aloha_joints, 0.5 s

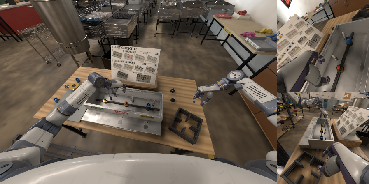R joints 37 66 -42 77 118 -88 -52, 441 -393 1011, -44 23 -87, 46 89 0, 17, tips 15 24 124, 15 70 125, 6 43 74, -10 40 66, -21 39 59. L joints 34 37 -39 103 55 -68 -6, 545 134 974, -1 -1 -100, -68 73 0, 54, tips 15 -12 124, 24 -81 126, 7 -81 125, -10 -40 66, -21 -39 59. Torso joints 820. Base. Head 0 52. Camera 124 -5 1525, 62 0 -79, 0 -100 0
[0.594, 0.639, -0.689, 1.791, 0.953, -1.190, -0.110, 0.56, 0.015, -0.012, 0.124, 0.024, -0.081, 0.126, 0.007, -0.081, 0.125, -0.010, -0.040, 0.066, -0.021, -0.039, 0.059, 0.653, 1.158, -0.726, 1.345, 2.064, -1.537, -0.915, 0.18, 0.015, 0.024, 0.124, 0.015, 0.070, 0.125, 0.006, 0.043, 0.074, -0.010, 0.040, 0.066, -0.021, 0.039, 0.059, 0.820, 0.000, 0.000, 0.000, -0.002, 0.907]

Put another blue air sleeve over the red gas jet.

[0.595, 0.641, -0.688, 1.790, 0.956, -1.190, -0.112, 0.56, 0.015, -0.012, 0.124, 0.024, -0.081, 0.126, 0.007, -0.082, 0.125, -0.010, -0.040, 0.065, -0.021, -0.039, 0.060, 0.653, 1.158, -0.726, 1.347, 2.064, -1.536, -0.914, 0.18, 0.015, 0.024, 0.124, 0.015, 0.068, 0.125, 0.006, 0.044, 0.074, -0.010, 0.041, 0.066, -0.021, 0.039, 0.059, 0.820, 0.018, 0.095, 0.050, -0.002, 0.907]
